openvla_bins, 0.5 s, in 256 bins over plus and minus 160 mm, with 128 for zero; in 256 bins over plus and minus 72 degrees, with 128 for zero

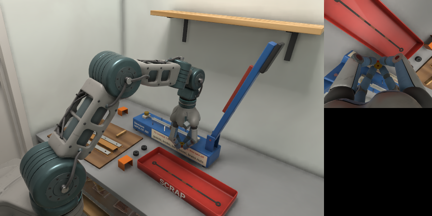R 76 132 844, -7 90 44, -64 -38 67, 17, tips 0 -18 156, 18 0 156, 0 18 157, -18 0 157. Base. Camera 587, 6 -90 -44

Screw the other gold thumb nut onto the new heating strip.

174 97 169 129 104 116 3 128 128 128 128 128 128 128 128 128 128 128 128 128 128 128
